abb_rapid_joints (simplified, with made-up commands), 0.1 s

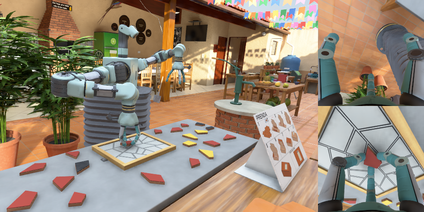R joints 99 118 -109 137 -133 104 102, 171 -488 38, 0 0 -100, 42 91 0, 30, tips 0 -22 147, 21 11 147, -20 12 146. L joints 116 58 -93 119 -112 124 -56, 391 280 253, 0 0 -100, 26 -97 0, 142, tips 0 82 147, 71 -41 147, -71 -41 147. Torso joints 310. Base. Camera 370 -1457 454, -6 97 -23, 100 8 6
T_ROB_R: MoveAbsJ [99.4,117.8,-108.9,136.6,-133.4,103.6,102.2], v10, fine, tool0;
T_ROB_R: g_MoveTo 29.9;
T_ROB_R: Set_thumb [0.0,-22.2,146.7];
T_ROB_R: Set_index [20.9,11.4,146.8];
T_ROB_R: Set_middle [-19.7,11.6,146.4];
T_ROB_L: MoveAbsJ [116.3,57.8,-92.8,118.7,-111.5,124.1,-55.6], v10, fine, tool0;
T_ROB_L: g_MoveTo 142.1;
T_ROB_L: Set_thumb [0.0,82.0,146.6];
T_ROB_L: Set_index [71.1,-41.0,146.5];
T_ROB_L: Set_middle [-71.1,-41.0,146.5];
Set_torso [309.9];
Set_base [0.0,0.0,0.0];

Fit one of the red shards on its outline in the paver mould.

T_ROB_R: MoveAbsJ [99.6,117.6,-111.3,136.2,-134.1,101.7,103.3], v100, fine, tool0;
T_ROB_R: g_MoveTo 14.7;
T_ROB_R: Set_thumb [0.0,-19.2,145.7];
T_ROB_R: Set_index [16.9,9.4,144.8];
T_ROB_R: Set_middle [-16.7,10.6,145.4];
